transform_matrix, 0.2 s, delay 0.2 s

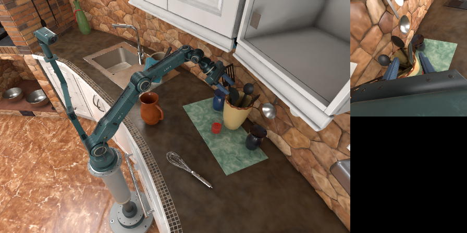R 638 -217 327, 40 -69 -60, -92 -34 -21, 52. Camera -35 -649 921, 42 54 -73, 79 -62 0
matrix: 0.055 -0.916 0.399 0.638 -0.634 -0.340 -0.694 -0.217 0.771 -0.215 -0.600 0.327; gripper: 0.052

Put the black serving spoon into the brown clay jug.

matrix: 0.055 -0.916 0.398 0.655 -0.635 -0.339 -0.694 -0.248 0.771 -0.215 -0.600 0.301
